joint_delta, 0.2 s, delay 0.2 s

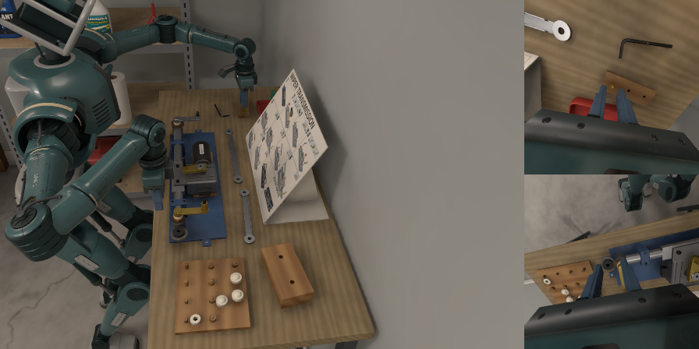R joints 106 87 -88 138 -76 101 -128, 282 -317 152, 1 0 -100, -1 100 0, 32. L joints 90 42 -93 74 91 -88 37, 558 282 60, -1 0 -100, -9 100 1, 19. Torso joints 370. Base. Camera 395 -1144 928, 13 75 -65, 99 -14 4

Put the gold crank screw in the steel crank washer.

R499504502496502507498500 L496501500503496506502500 B500500500
